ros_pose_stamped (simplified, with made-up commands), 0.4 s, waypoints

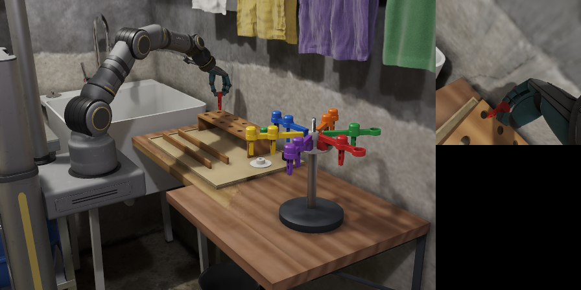R 618 245 152, 0 0 -100, 100 1 0, 18, tips 13 24 104, 18 55 105, 4 54 105. Base. Camera -299 -1392 632, 45 82 -34, 87 -49 -3
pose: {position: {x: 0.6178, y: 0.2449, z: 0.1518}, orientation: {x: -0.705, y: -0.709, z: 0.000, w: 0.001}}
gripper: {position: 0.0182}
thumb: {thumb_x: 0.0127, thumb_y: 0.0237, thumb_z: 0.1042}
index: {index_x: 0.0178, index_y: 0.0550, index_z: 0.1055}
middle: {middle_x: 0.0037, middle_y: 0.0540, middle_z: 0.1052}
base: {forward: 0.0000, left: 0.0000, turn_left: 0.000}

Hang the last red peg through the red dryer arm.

pose: {position: {x: 0.5923, y: 0.1594, z: 0.1939}, orientation: {x: -0.705, y: -0.710, z: 0.000, w: 0.002}}
gripper: {position: 0.0032}
thumb: {thumb_x: 0.0147, thumb_y: 0.0387, thumb_z: 0.1002}
index: {index_x: 0.0169, index_y: 0.0457, index_z: 0.1025}
middle: {middle_x: 0.0040, middle_y: 0.0507, middle_z: 0.1040}
base: {forward: 0.0001, left: 0.0000, turn_left: 0.000}
